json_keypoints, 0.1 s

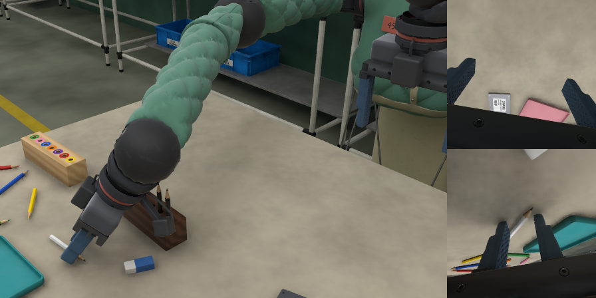R 1153 -111 16, 35 -47 -81, 83 56 3, 32. L 837 242 202, 0 0 -100, 0 100 0, 110. Camera 1471 432 512, -68 -55 -49, -63 78 0
{"right": {"points": [1111.0, -54.6, 113.1, 1131.7, -125.9, 15.3, 1174.6, -97.0, 17.1]}, "left": {"points": [837.0, 241.5, 321.9, 836.8, 306.6, 202.0, 836.7, 176.6, 201.8]}}

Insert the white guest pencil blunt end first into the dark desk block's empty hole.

{"right": {"points": [1111.8, -56.5, 110.3, 1135.2, -126.0, 12.7, 1173.0, -100.5, 14.3]}, "left": {"points": [836.8, 241.6, 322.1, 836.7, 306.8, 202.2, 836.6, 176.8, 202.0]}}
